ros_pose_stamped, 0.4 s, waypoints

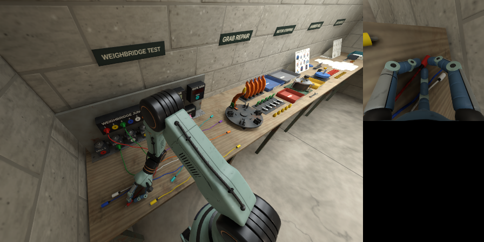R 313 284 867, -32 75 -58, 69 60 41, 18, tips 0 -15 145, 16 9 146, -14 11 146. Base. Camera 39 166 1567, 62 -38 -69, -52 -85 0
pose: {position: {x: 0.3133, y: 0.2842, z: 0.8668}, orientation: {x: -0.283, y: -0.842, z: -0.345, w: 0.304}}
gripper: {position: 0.0175}
thumb: {thumb_x: 0.0000, thumb_y: -0.0146, thumb_z: 0.1446}
index: {index_x: 0.0157, index_y: 0.0092, index_z: 0.1465}
middle: {middle_x: -0.0137, middle_y: 0.0108, middle_z: 0.1458}
base: {forward: 0.0000, left: 0.0000, turn_left: 0.000}

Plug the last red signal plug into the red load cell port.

pose: {position: {x: 0.3144, y: 0.2859, z: 0.8627}, orientation: {x: -0.283, y: -0.843, z: -0.344, w: 0.301}}
gripper: {position: 0.0107}
thumb: {thumb_x: 0.0000, thumb_y: -0.0136, thumb_z: 0.1467}
index: {index_x: 0.0113, index_y: 0.0060, index_z: 0.1465}
middle: {middle_x: -0.0117, middle_y: 0.0067, middle_z: 0.1470}
base: {forward: 0.0000, left: -0.0001, turn_left: 0.000}
